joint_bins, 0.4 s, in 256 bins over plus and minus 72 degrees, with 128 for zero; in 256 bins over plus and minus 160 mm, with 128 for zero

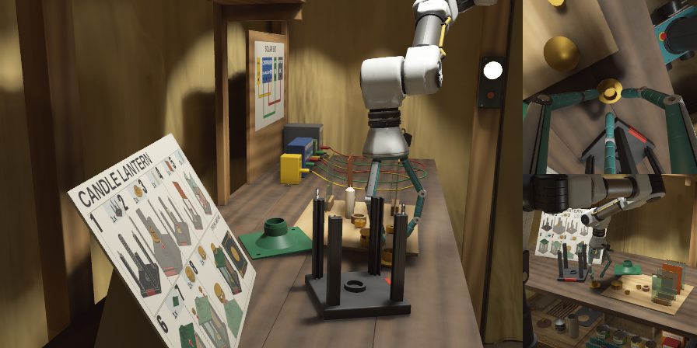R joints 87 32 -121 108 82 -57 -43, 483 -79 67, -8 7 -99, -50 86 11, 42, tips 0 -27 199, 24 13 199, -23 13 199. Torso joints 491. Camera 513 933 402, 21 -95 -22, -98 -21 0

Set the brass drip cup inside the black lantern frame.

128 128 127 129 126 129 130 61 128 128 128 128 128 128 128 128 128 128
